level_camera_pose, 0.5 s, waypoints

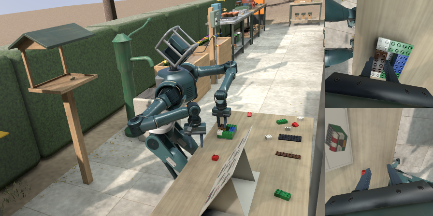R 100 780 1355, 1 100 0, -99 1 15, 46. L 300 852 1702, 0 100 0, 90 0 -44, 31. Base. Camera 917, -4 38 93, 99 10 0
R525695589501600500401501515046 L575713675500600500590500456031 B500500500

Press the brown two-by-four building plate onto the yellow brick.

L575716675500600500590500456000
